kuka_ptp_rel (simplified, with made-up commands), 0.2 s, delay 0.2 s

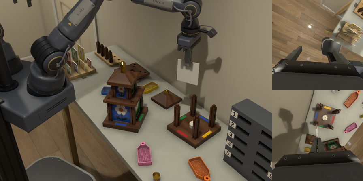R joints 16 39 -66 62 29 79 15, 370 -635 270, 0 0 -100, -100 -8 0, 2. L joints 6 8 -10 93 -19 74 -12, 401 382 334, 0 0 -100, 0 -100 0, 110. Torso joints 579. Base. Camera -635 -1119 885, 67 49 -56, 57 -82 -4

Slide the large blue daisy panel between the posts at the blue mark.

R: PTP_REL {A1 4.72, A2 2.98, A3 1.23, A4 -4.56, A5 2.41, A6 0.46, A7 4.25}
R: GRIP(0.1)
L: PTP_REL {A1 0.04, A2 0.04, A3 -0.02, A4 -0.02, A5 0.03, A6 -0.03, A7 -0.06}
